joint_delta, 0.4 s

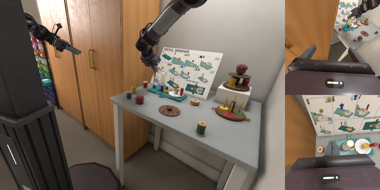R joints 32 55 -76 98 -4 -56 -80, 515 -276 145, 61 -22 -76, -34 -94 0, 3. L joints -32 71 -17 115 -10 14 -139, 373 195 226, 49 -72 -49, -80 -59 8, 110. Torso joints 945. Base. Camera -342 -480 347, 87 29 -40, 33 -94 5

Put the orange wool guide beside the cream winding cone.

R502491493485510507494497 L500500500500500501500500
